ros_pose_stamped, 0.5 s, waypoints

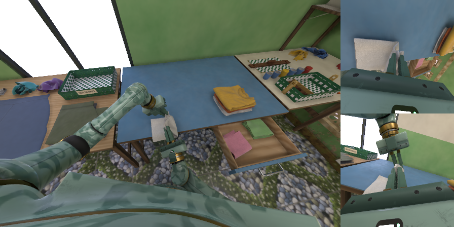R 389 66 879, 87 45 21, 31 -82 48, 4. L 487 94 868, 21 -48 -85, 28 -80 52, 8. Base. Head 9 54. Camera 135 11 1371, 58 9 -81, 15 -99 0
right_pose: {position: {x: 0.3889, y: 0.0655, z: 0.8787}, orientation: {x: 0.556, y: 0.298, z: 0.776, w: 0.013}}
right_gripper: {position: 0.0043}
left_pose: {position: {x: 0.4873, y: 0.0939, z: 0.8682}, orientation: {x: 0.947, y: 0.166, z: 0.066, w: 0.265}}
left_gripper: {position: 0.0081}
base: {forward: 0.0000, left: 0.0000, turn_left: 0.000}
head: {pan: 0.151, tilt: 0.949}

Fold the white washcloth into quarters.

right_pose: {position: {x: 0.3761, y: 0.0946, z: 0.8586}, orientation: {x: 0.494, y: 0.427, z: 0.747, w: 0.126}}
right_gripper: {position: 0.0000}
left_pose: {position: {x: 0.4791, y: 0.1161, z: 0.8539}, orientation: {x: 0.932, y: 0.162, z: 0.071, w: 0.315}}
left_gripper: {position: 0.0066}
